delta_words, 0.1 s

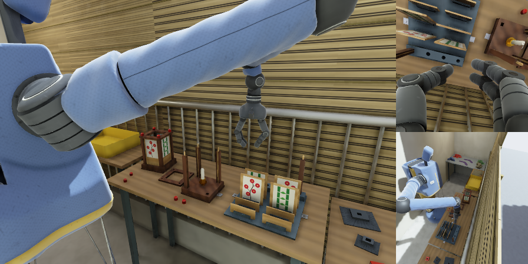R 216 354 909, -3 100 0, -93 -3 36, 32, tips 0 -28 176, 15 27 178, -15 26 178. Base. Camera 595, -1 31 95, 100 4 0

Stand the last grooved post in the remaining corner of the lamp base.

R right 33 down 2 near 12 cw 9 open 1t500499500i500500500m500501500 B500500500
